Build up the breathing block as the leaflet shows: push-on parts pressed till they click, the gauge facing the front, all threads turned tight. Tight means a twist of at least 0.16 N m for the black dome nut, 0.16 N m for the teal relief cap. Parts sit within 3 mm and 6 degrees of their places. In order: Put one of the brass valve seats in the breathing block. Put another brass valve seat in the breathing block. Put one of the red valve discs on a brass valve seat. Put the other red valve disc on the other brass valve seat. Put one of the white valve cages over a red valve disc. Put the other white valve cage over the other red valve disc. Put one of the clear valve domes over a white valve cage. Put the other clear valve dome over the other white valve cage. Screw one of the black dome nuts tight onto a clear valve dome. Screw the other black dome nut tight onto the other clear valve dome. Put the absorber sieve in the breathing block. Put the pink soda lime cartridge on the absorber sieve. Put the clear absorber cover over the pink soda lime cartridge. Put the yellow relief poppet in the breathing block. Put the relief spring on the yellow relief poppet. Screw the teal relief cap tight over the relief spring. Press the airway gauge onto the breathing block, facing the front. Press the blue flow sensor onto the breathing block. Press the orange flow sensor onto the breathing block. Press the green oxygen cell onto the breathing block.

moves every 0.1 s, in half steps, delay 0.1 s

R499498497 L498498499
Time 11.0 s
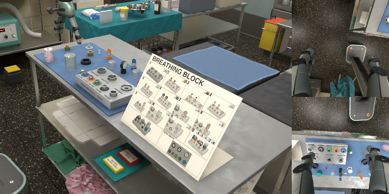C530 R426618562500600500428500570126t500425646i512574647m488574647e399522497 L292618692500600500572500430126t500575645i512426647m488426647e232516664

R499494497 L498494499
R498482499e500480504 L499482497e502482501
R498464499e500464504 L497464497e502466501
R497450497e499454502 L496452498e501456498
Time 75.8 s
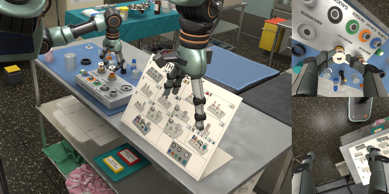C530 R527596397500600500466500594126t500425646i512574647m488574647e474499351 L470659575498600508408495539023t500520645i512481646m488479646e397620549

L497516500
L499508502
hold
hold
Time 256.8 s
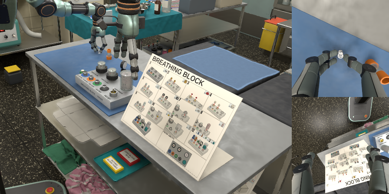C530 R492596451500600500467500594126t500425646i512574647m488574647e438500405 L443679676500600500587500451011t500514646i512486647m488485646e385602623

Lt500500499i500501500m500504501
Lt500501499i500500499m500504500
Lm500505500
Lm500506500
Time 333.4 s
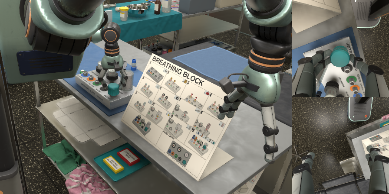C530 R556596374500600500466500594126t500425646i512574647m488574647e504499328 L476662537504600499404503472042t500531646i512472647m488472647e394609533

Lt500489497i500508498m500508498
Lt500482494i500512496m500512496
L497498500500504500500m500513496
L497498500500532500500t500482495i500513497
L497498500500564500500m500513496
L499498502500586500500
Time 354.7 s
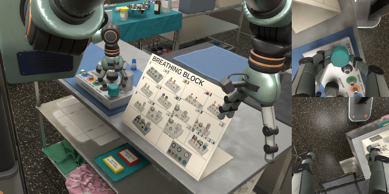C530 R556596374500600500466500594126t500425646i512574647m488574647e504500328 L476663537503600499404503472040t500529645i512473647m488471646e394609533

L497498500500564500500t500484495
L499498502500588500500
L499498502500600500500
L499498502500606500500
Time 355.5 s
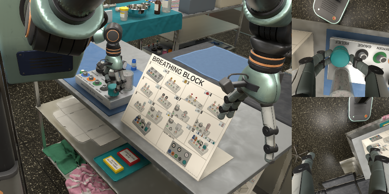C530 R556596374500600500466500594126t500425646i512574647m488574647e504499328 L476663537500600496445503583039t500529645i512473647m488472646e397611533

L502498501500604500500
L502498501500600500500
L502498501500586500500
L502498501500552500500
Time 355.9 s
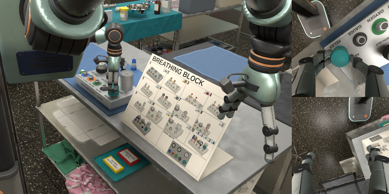C530 R556596374500600500466500594126t500425646i512574647m488574647e504499328 L476663537497600497514503599039t500528645i512473647m488472646e399613531

L500498500501520498500
hold
hold
Lt500488497i500510498m500510498
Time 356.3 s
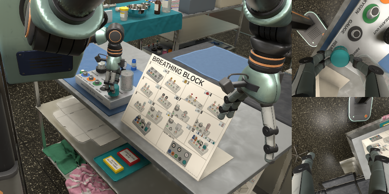C530 R556596374500600500466500594126t500425646i512574647m488574647e504499328 L476663537497600498529503596040t500529645i512472647m488471646e399613530

Lt500496499i500504499m500504499
Lt500501500i500499500m500499500
Lt500502500i500498500m500498500
Lt500503500i500497500m500497500
Lt500504500i500496500m500496500
Lt500504500
Lt500504500m500498500
Lt500504500
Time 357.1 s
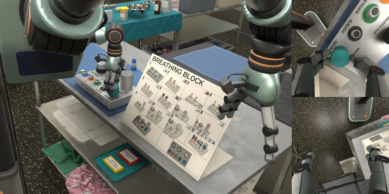C530 R556596374500600500466500594126t500425646i512574647m488574647e504499328 L476663537498600498529503596049t500533645i512468647m488466646e398613530

L502498501
L502498501500494500500
L502498501500468500500t500503500
L499498502499436502500
L494498501499412502500t500501500i500499500
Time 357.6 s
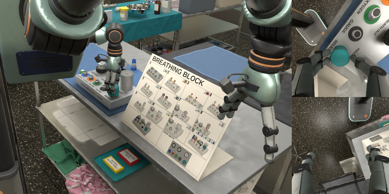C530 R557596374500600500466500594126t500425646i512574647m488574647e504499329 L476663537498600498513502599052t500536645i512467647m488466646e399612531

L494498498500402500500t500499500
L494500498500396500500
L496498499498392499500
L497498498498392499500
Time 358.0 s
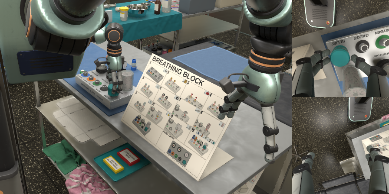C530 R556596374500600500466500594126t500425646i512574647m488574647e504500328 L476663537500600496444503583052t500535645i512467647m488466646e396610533

L497500498500396500500
L498500499500396500500
L498498499500396500500
L497498498500400500500
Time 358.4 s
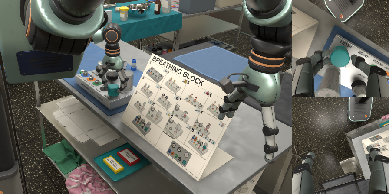C530 R556596374500600500466500594126t500425646i512574647m488574647e504499328 L476663537502600497405503531051t500535645i512467647m488466646e395609533

L497498498500416500500
L498498499500448500500
hold
hold
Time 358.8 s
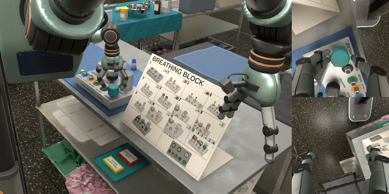C530 R556596374500600500466500594126t500425646i512574647m488574647e504499328 L476663537503600499404503472051t500535645i512467647m488466646e394610533

hold
Lt500495500i500505500m500505500
hold
Li500505500m500505500
Lt500496500i500505500m500505500
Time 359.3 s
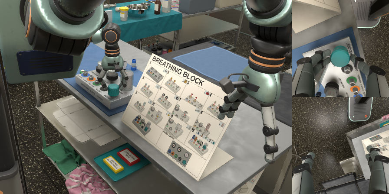C530 R556596374500600500466500594126t500425646i512574647m488574647e504499328 L476663537503600499404503472044t500531645i512470647m488470647e394609533

Lt500501500i500505500m500501500
Lt500496499i500503499m500503499
Lt500487497i500509498m500509498
Lt500478494i500515496m500516496
L497498498500516500500t500477493i500517495m500517496
L497498500501546498500t500477492i500519494m500519495
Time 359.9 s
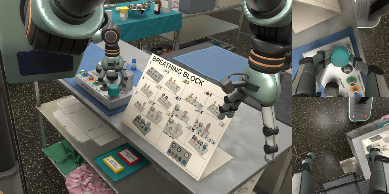C530 R556596374500600500466500594126t500425646i512574647m488574647e504500328 L475663537503600499403503476039t500528645i512473647m488472646e394610533

L499498502500574500500
L499498502500590500500
L499498502500598500500
L499498502500600500500
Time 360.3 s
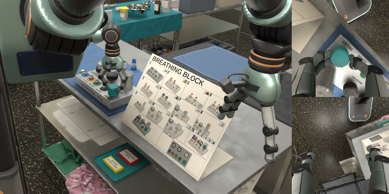C530 R556596374500600500466500594126t500425646i512574647m488574647e504500328 L475663537502600497407503536038t500528645i512473647m488472646e395609533

L499498502500602500500
L499498502500600500500
L502498501500602500500
L502498501500602500500
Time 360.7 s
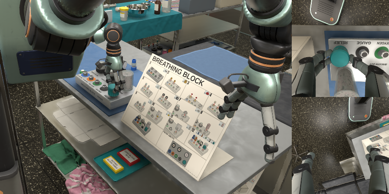C530 R556596374500600500466500594126t500425646i512574647m488574647e504499328 L476663537499600496455503589038t500528645i512473647m488472646e397611532

L502498501501596498500
L500498500501588498500
L500498500500568500500
L504498501498538499500
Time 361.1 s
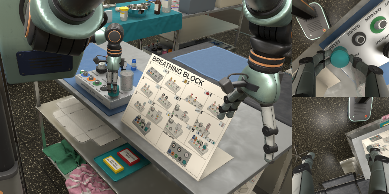C530 R556596374500600500466500594126t500425646i512574647m488574647e504499329 L475663537497600498514503599038t500528645i512474646m488472647e398612531

hold
hold
hold
Lt500489497i500509498m500510498
Lt500499500i500501500m500500501
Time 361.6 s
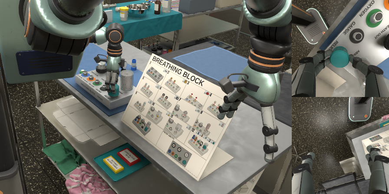C530 R556596374500600500466500594126t500425646i512574647m488574647e504499329 L475663537497600497519503598039t500528645i512473647m488471647e399613531

Lt500502500i500499500m500499500
Lt500503500i500498500m500497500
Lt500503500i500497500m500496500
Lt500504500i500496500m500496500
Li500496499
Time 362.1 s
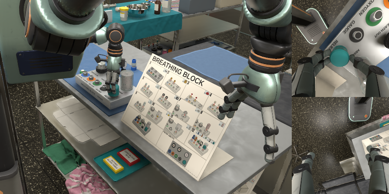C530 R557596374500600500466500594126t500425646i512574647m488574647e504499328 L476663537497600497520503598046t500531645i512469647m488468647e399613531

hold
hold
Lt500501500i500500501m500500499
L496498499500486500500
L496498499500462500500i500501500
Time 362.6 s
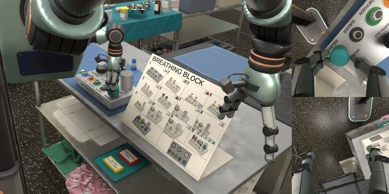C530 R556596374500600500466500594126t500425646i512574647m488574647e504500328 L476663537498600497519503598051t500534645i512465647m488466647e399612531

L497498500500442500500
L497500500500428500500
L497500500500426500500
L497498498500430500500
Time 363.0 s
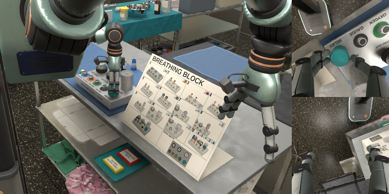C530 R556596374500600500466500594126t500425646i512574647m488574647e504500328 L476663537499600496475503597051t500534645i512467646m488466646e397611532

L497498498500448500500
L498498499500474500500
hold
hold
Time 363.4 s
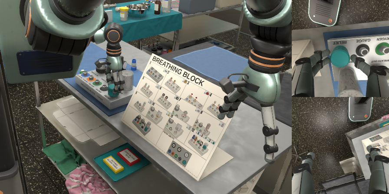C530 R556596374500600500466500594126t500425646i512574647m488574647e504499328 L476663537500600496447503585051t500534645i512467646m488466646e397611532

hold
Lt500496500i500505500m500505500
hold
Lt500496500
Lt500496500i500505500m500505500
